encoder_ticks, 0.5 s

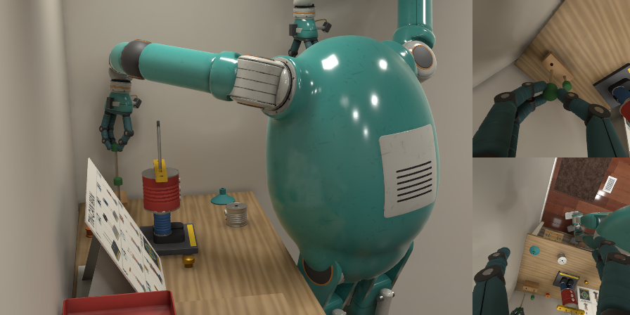R joints -26 145 58 117 -44 77 67, 308 -182 380, 0 -1 -100, -99 17 0, 126, tips 0 -75 146, 12 74 147, -12 74 147. L joints 96 43 -91 53 -82 86 -138, 599 259 192, -3 17 -99, -98 -21 -1, 13, tips 0 16 145, 12 -15 146, -12 -14 146. Torso joints 487. Base. Camera -1256 1324 745, 75 -60 -27, -63 -78 -2
1757,3697,2713,3384,1542,2927,2808,126,0,-75,146,12,74,147,-12,74,147,3139,2532,1010,2652,1110,3028,474,13,0,16,145,12,-15,146,-12,-14,146,487,0,0,2048

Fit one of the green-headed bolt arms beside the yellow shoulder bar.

1760,3697,2714,3385,1542,2928,2810,126,0,-75,146,12,74,147,-12,74,147,3216,2681,999,2817,1164,3094,611,0,0,-1,137,12,-3,142,-12,0,141,487,0,0,2048
